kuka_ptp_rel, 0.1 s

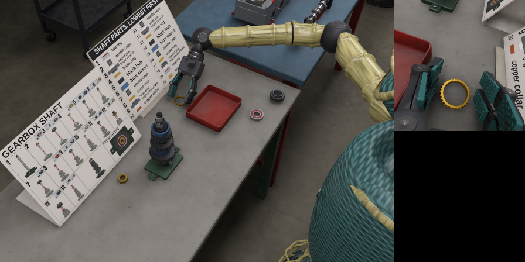R joints 83 43 91 82 133 65 -74, 836 -99 32, -14 76 -64, 98 18 0, 59. Torso joints 501. Base. Camera 48 746 1223, 41 -49 -77, -77 -64 0

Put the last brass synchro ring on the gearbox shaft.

PTP_REL {A1 0.01, A2 0.03, A3 0.01, A4 0.07, A5 0.02, A6 -0.02, A7 0.03}
GRIP(31.8)
